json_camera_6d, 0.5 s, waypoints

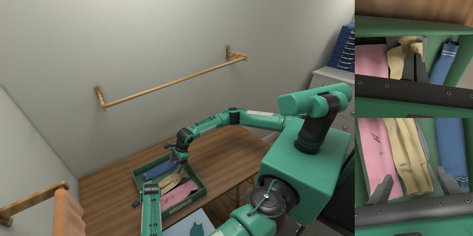R -14 273 1009, -26 86 44, -47 -51 72, 80. L -146 419 986, -13 40 91, -44 -84 31, 2. Base. Camera 1730, -13 -79 -60
{"right": {"position": [-0.014, 0.273, 1.009], "rotation": [-0.845, 0.013, -0.535, -0.465, -0.512, 0.722], "gripper": 0.080}, "left": {"position": [-0.146, 0.419, 0.986], "rotation": [-0.886, 0.360, -0.290, -0.443, -0.843, 0.305], "gripper": 0.002}, "base": [0.000, 0.000, 0.000]}

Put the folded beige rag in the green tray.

{"right": {"position": [-0.014, 0.273, 1.010], "rotation": [-0.845, 0.013, -0.534, -0.465, -0.512, 0.723], "gripper": 0.080}, "left": {"position": [-0.145, 0.419, 0.985], "rotation": [-0.881, 0.366, -0.299, -0.445, -0.855, 0.266], "gripper": 0.002}, "base": [0.000, 0.000, 0.000]}
